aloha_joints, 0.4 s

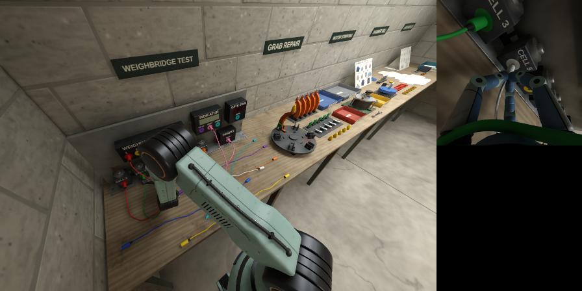R joints -26 53 111 33 -58 51, 614 183 895, 91 -6 -40, 14 -88 45, 2, tips 0 -10 147, 5 3 145, -8 7 147. Torso joints 310. Base. Camera 39 167 1567, 62 -38 -69, -52 -85 0
[-0.448, 0.924, 1.933, 0.577, -1.004, 0.898, 0.01, 0.000, -0.010, 0.147, 0.005, 0.003, 0.145, -0.008, 0.007, 0.147, 0.310, 0.000, 0.000, 0.000]

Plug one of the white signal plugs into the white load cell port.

[-0.434, 1.016, 1.909, 0.488, -1.213, 0.954, 0.00, 0.000, -0.003, 0.144, 0.001, 0.000, 0.142, -0.001, 0.001, 0.142, 0.310, 0.000, 0.000, 0.000]
